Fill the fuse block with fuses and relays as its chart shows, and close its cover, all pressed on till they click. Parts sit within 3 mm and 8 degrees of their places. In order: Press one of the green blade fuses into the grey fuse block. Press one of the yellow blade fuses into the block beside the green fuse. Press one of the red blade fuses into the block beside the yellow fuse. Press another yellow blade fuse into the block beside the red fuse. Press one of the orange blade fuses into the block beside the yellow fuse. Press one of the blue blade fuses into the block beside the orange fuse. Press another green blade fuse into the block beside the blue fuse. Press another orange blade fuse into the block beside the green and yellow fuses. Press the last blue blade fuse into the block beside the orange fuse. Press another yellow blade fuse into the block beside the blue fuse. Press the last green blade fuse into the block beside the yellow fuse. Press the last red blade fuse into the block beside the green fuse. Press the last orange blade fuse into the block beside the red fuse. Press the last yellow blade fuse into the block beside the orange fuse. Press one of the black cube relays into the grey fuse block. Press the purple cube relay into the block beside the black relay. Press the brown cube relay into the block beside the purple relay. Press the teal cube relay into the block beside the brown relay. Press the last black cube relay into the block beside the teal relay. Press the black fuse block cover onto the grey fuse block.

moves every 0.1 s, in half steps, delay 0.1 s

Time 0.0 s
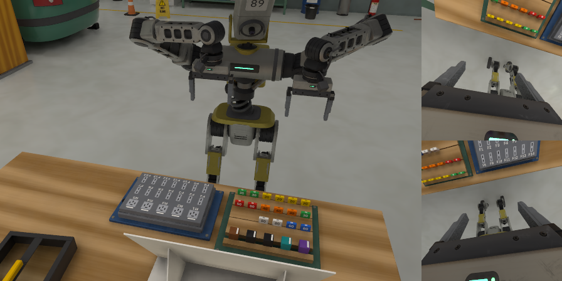C533 R503623492500600500402500519110e445579534 L579630481500600500402500519110e636572525

hold
B501500498
B502500493
B505500486
B508500479
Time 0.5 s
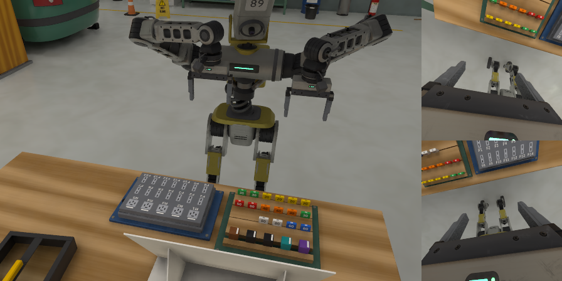C533 R501622492500600500402500521110e444579535 L577630480500600500402500521110e636572524

B510500472
R498500499 B512499465
L498500499 B514499458
B517499452
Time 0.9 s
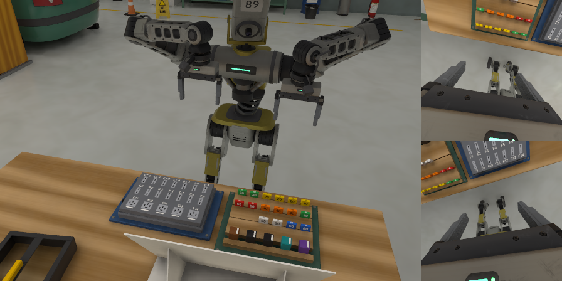C533 R492622492500600500404500530110e440579539 L566630473500600500404500529110e629572512

B519500446
B521499441
B522499436
R498500501 L498500501 B524498432
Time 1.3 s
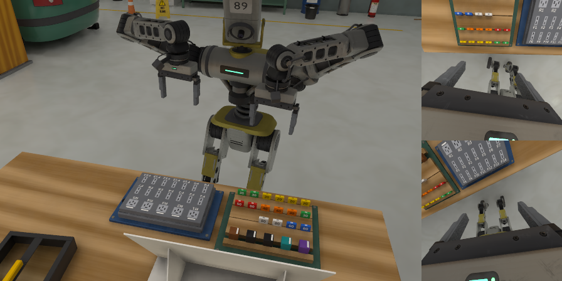C533 R475622493500600500411500545110e431579548 L545630462500600500411500545110e614572491

B525498428
B526498424
B527498421
B529498418
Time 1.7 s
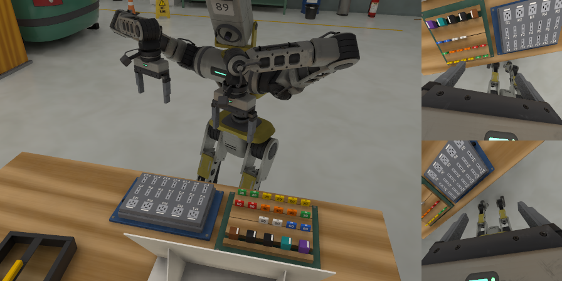C533 R452622500500600500423500563110e422579562 L514630453500600500423500563110e589572468

B529498416
L498500499 B529498415
B530498415
B530498415
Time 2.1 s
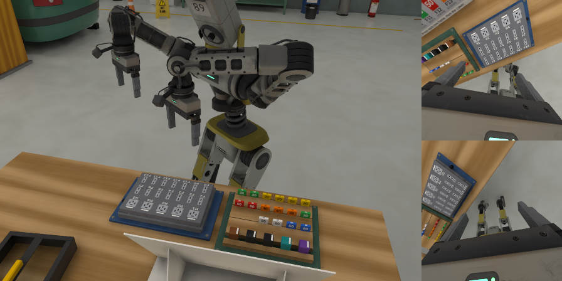C533 R430622512500600500441500581110e416579580 L478630452500600500441500581110e554572447

B530497415
B529497416
B528498418
B527498421
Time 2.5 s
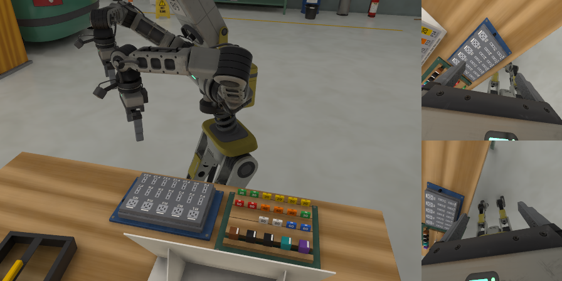C533 R410622531500600500463500593110e414579599 L442630460500600500463500593110e515572436

B527498424
B526498427
B524499431
B522499435
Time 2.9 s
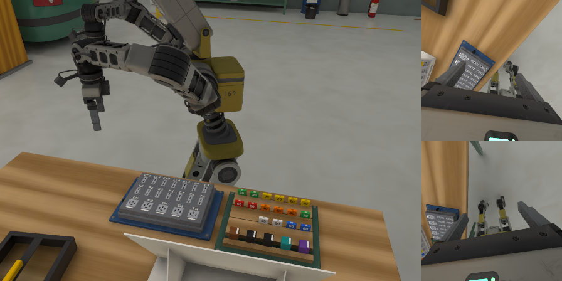C533 R398622550500600500485500599110e417579617 L413630475500600500485500599110e478572435

B520499440
B519499446
B517499452
L501500498 B515500458
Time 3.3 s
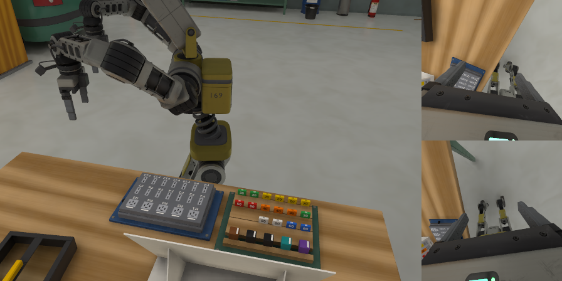C533 R392622567500600500502500600110e423579630 L393630490500600500502500600110e449572440

R501500498 B512500464
B510500471
L502500499 B508500478
B506500485
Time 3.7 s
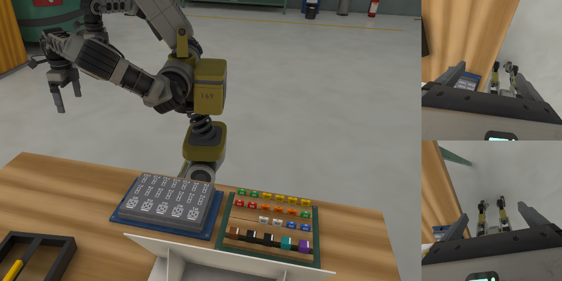C533 R389622577500600500513500599110e427579637 L383630500500600500512500599110e432572446

R501500498 L501500498 B503500492
B501500499
B500500506
B500500513
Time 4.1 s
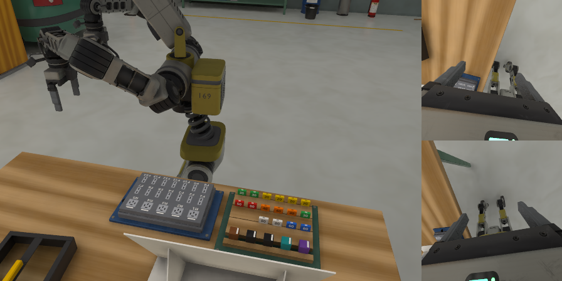C533 R389622579500600500514500599110e428579639 L381630502500600500514500599110e428572447

B500500520
B500500526
L501500498 B500500533
B500500539
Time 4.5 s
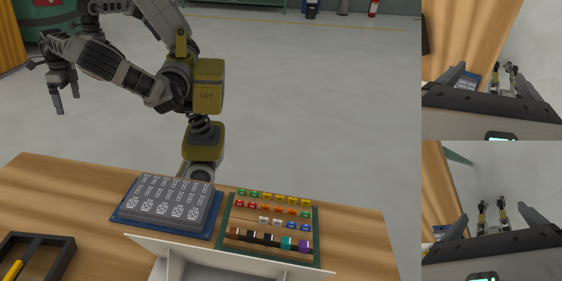C533 R387623573500600500508500600110e423579635 L384630496500600500508500600110e433572444

R499500498 L501500498 B500500545
B500500551
B500500557
B500500562
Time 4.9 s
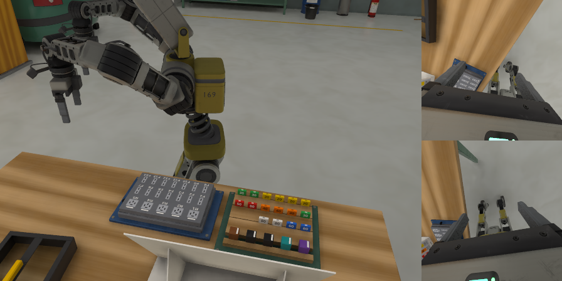C533 R384623558500600500494500600110e411579626 L393630482500600500493500600110e447572438

L502500499 B500500566
B500500570
B500500574
B500500577
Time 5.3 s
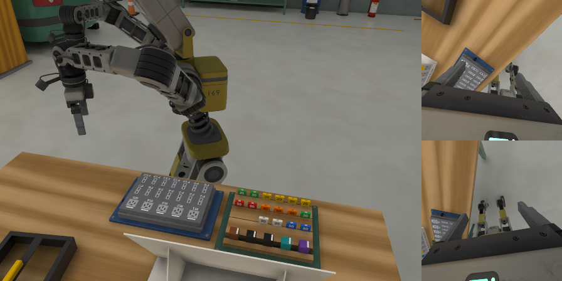C533 R383623538500600500474500596110e397579611 L408630465500600500473500596110e469572433

B500500580
B500500582
B500500584
B500500585
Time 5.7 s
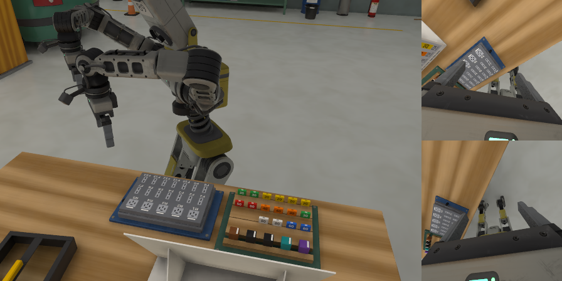C533 R388623514500600500451500587110e384579588 L429630449500600500451500587110e497572433

B500500586
B500500586
B500500585
B500500584
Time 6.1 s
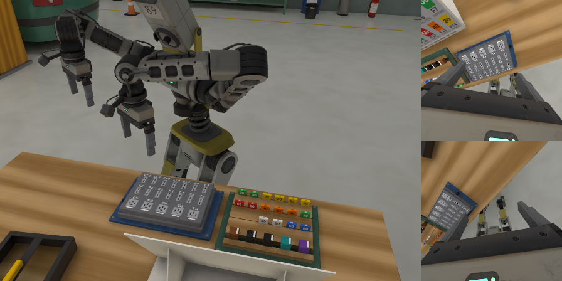C533 R400623491500600500431500572110e377579561 L456630438500600500430500572110e525572440

B500500582
B500500580
B500500578
B500500575
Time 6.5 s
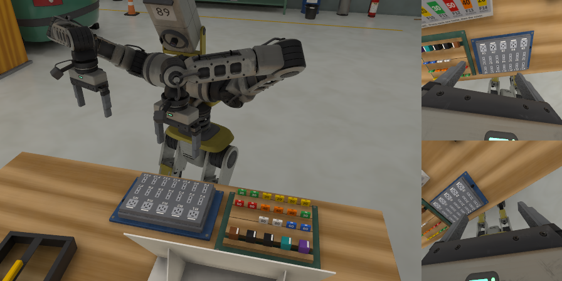C533 R416623472500600500415500553110e376579534 L483630434500600500415500553110e550572453

B500500570
B500500566
B500500562
B500500557
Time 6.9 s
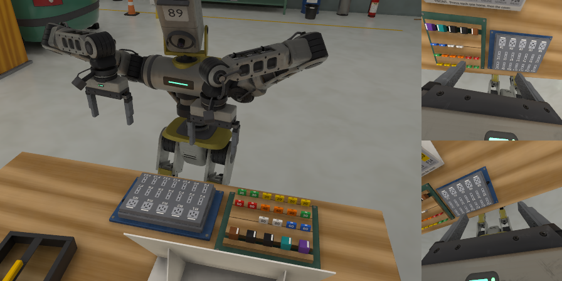C533 R432623459500600500406500534110e381579512 L506630437500600500406500534110e568572469

B500500551
L498500499 B500500545
B500500539
B500500533
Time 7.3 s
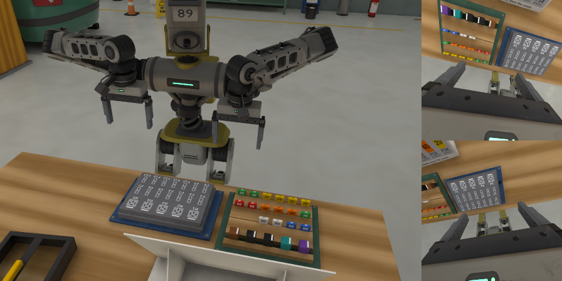C533 R446623452500600500402500520110e388579496 L522630441500600500402500520110e579572483

B500500527
B500500521
L498500499 B500500514
R498500501
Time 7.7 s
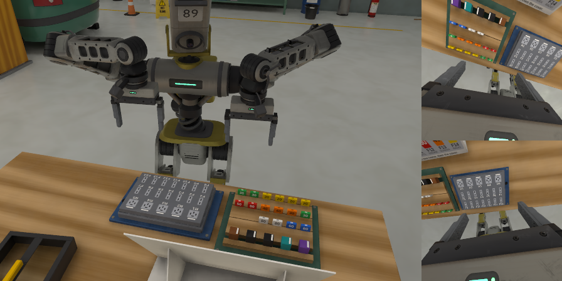C533 R453623450500600500401500513110e392579488 L530630444500600500401500512110e584572491

hold
hold
hold
hold
R488500498 L500500500500494500460
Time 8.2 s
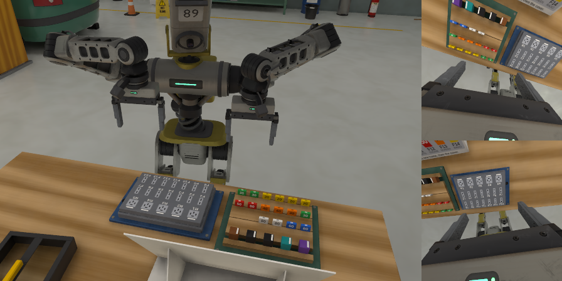C533 R453623450500600500401500512110e392579487 L530630444500600500401500512110e584572492

R472500496 L500500500500484500460
R449500495 L500500500500472500460
R431500494 L500500500500462500460
R409500496 L498500501500450500500e498498501
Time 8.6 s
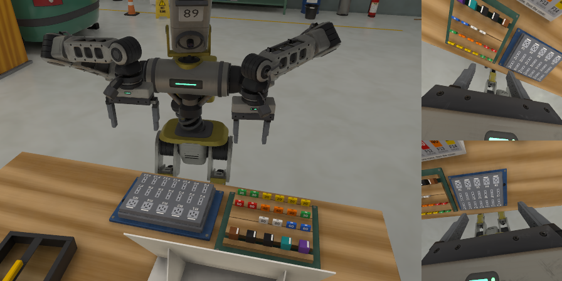C533 R447622449500600500401500512110e388581489 L530630444500600500400500500068e584571493

R394500500 L500500500500442500500e503504497
R388500504 L500500500500440500500
R389500509e443522552 L500500500500438500500e498500499
R390500513e448524555 L499500502500438500500e501504498
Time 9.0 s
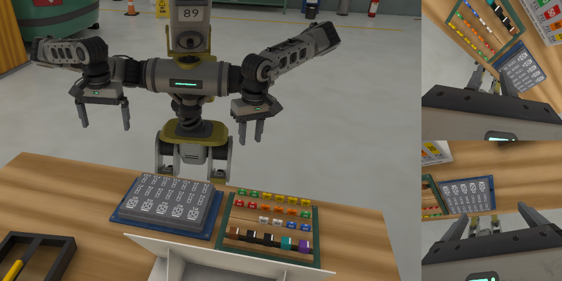C533 R426622449501600500401501512110e375586498 L530630444500600500408500461037e583570493

R392500518e452526555 L500500500500438500500
R402500521e460526551 L500500500500438500500e500498500
R412500524 L500500500500438500500e503504497
R430500519 L502500501500444500500
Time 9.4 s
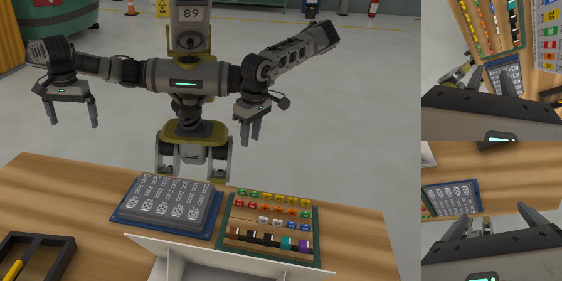C533 R403622453501600500401501512110e365591509 L530630444500600500435500424037e583570493

R449500516 L500500500500450500500e500502500
R467500511 L500500500500460500500e504510495
R482500505 L501500498500470500500
R493498502 L501500498500480500500
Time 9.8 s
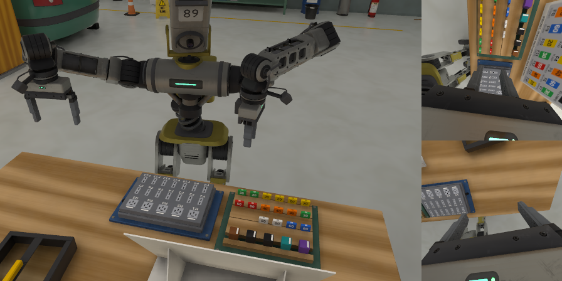C533 R391623456501600500401501512110e361595516 L530630444500600500468500405037e584571492

L500500500500490500500
L499500502500496500500
hold
L500500500
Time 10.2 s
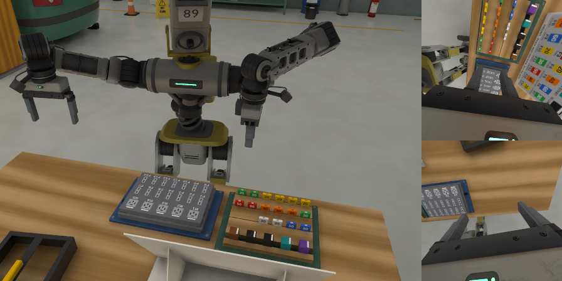C533 R390622457500600500401500512110e361595516 L530630444500600500477500403037e583571493

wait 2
L506500500500498500500
L519500499498496499500
L535500500499490498500
R500500500 L554502501499486498500
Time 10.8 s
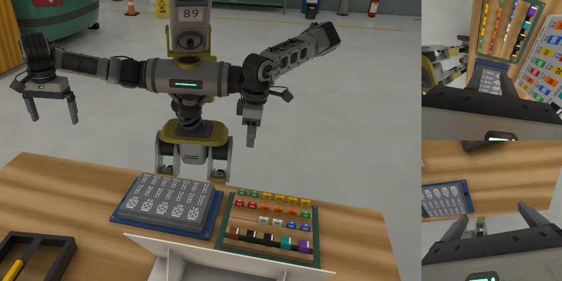C533 R390622456500600500401500512110e361595516 L532630444500600500479500402037e585571494

L570506504497482497500
L583512510497478497500
L589518516499474498500e548534548
L589528523501474498500e550542550
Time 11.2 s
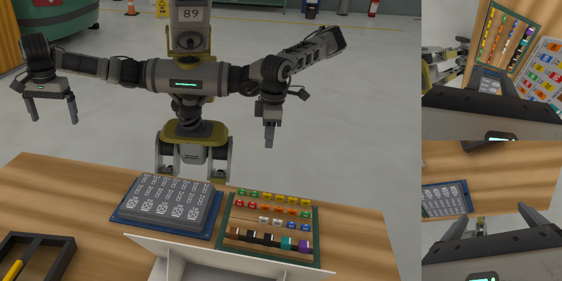C533 R390622456500600500401500512110e361595516 L546632445502600498492498400037e593576500

L585540530504474501500e552556549
L575552535505476504500e549570544
L560564537507480504500e545584537
L541572537509484505500e539594529
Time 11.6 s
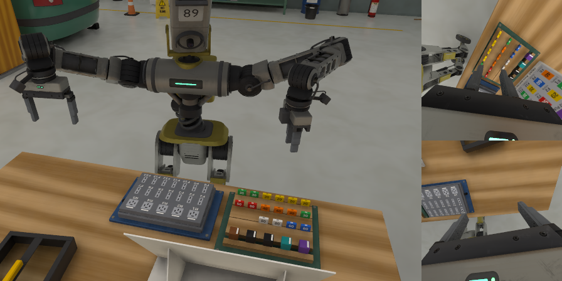C533 R390622456500600500401500512110e361595516 L564640451501600500511500401037e604589511

L517578534510490507500e530598517
L493580529508496507500e520606502
L472578523508504507500e508606488
L452572515507510506500e498602470
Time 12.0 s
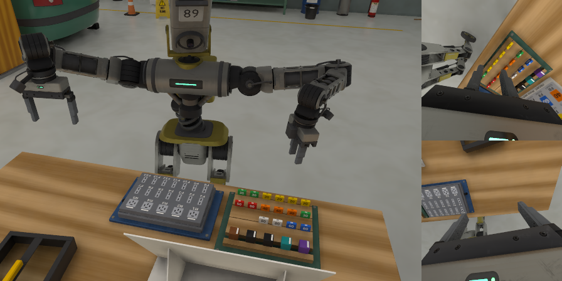C533 R390622456500600500401500512110e361595516 L569656459495600506519507402037e611610515

L438566511505514506500e488596463
L424552502499522502500e478590448
L420540501498524499500e468576438
L421526497496524499500e464560437
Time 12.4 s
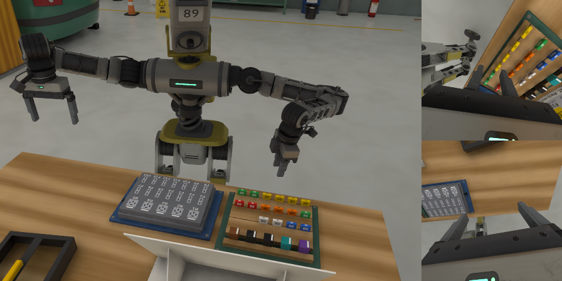C533 R390622456500600500401500512110e361595516 L554671461493599510505510401037e607635503

L423518498494524498500e462548439
L430512498490524497500e461536442
L440506497491522495500e464522447
L451502498491518495500e466514454
